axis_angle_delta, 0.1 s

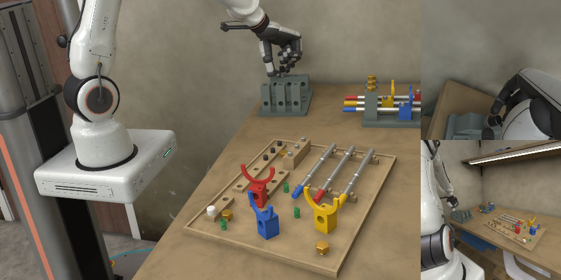R 446 512 69, 19 -10 -98, 41 91 -1, 16, tips 25 41 155, 24 93 157, 9 63 98, -14 58 87, -31 57 78. Base. Camera 766 -903 541, -36 83 -42, 93 34 -13

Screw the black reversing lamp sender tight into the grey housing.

position: -0.1 0.1 0.0; rotation: 0.00 0.07 1.00 7.5; gripper: 1.5; thumb: 0.0 0.0 0.0; index: 0.0 0.0 0.0; middle: 0.0 -0.1 0.7; ring: 0.0 0.0 0.3; little: 0.2 -0.1 0.5
base: 0.0 0.0 0.0
